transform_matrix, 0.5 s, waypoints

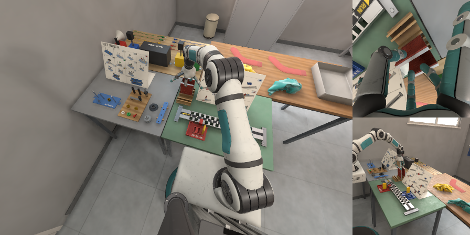R 682 324 187, 6 0 -100, 100 -1 6, 43, tips 0 -29 147, 111 -36 131, 17 24 147, -18 24 147, -113 -37 129. Base. Camera 5 208 925, 44 13 -89, 29 -96 0
matrix: 0.010 0.998 0.056 0.682 1.000 -0.010 0.001 0.324 0.001 0.056 -0.998 0.187; gripper: 0.043; thumb: 0.000 -0.029 0.147; index: 0.111 -0.036 0.131; middle: 0.017 0.024 0.147; ring: -0.018 0.024 0.147; little: -0.113 -0.037 0.129
base: 0.000 0.000 0.000

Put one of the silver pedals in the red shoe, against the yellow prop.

matrix: 0.010 0.997 0.074 0.680 1.000 -0.009 -0.003 0.325 -0.003 0.075 -0.997 0.162; gripper: 0.011; thumb: 0.000 -0.012 0.147; index: 0.113 -0.037 0.129; middle: 0.007 0.009 0.147; ring: -0.007 0.010 0.147; little: -0.112 -0.036 0.130
